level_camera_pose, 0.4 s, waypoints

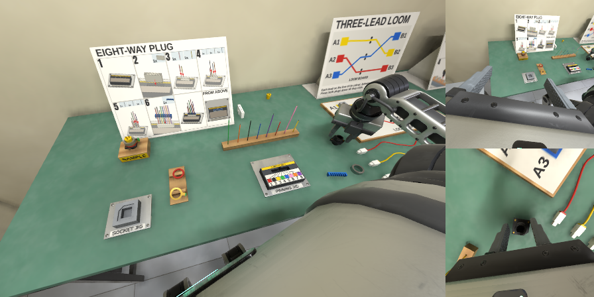R 413 412 398, 14 97 22, 85 0 -53, 44. L -373 61 -90, 7 51 86, 99 8 -12, 110. Base. Head -29 50. Camera 448, 0 77 64, 100 0 0
R603603350514597522585500447044 L407515227507551586599508488110 B500500500 E500500

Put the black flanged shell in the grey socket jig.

R603603350514596522585500447004 E501500
